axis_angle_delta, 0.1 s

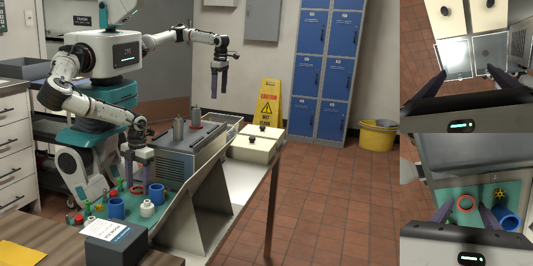R 348 -275 14, 0 0 -100, 96 -27 0, 75. L 413 423 241, 0 0 -100, -2 -100 0, 128. Base. Camera 1041 -1440 687, -34 88 -32, 93 37 3

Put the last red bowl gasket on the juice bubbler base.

right position: 0.0 0.0 0.1; rotation: 0.01 -0.97 0.22 0.1; gripper: 4.0
base: 0.0 0.0 0.0
